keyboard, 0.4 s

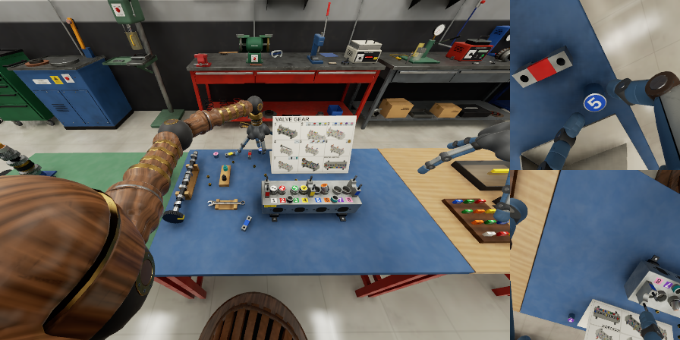R 639 390 339, 0 100 0, -94 0 35, 195, tips 0 -110 179, 146 0 157, 0 109 179, -146 0 157. L 33 657 814, 13 99 4, -32 0 95, 46, tips 0 33 179, 146 0 157, 0 -33 179, -145 0 158. Base. Head 20 46. Camera 692, 0 72 69, 100 0 0

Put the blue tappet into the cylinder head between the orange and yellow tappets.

L> f5 x2 thumb 0 -3 0 middle 0 1 0
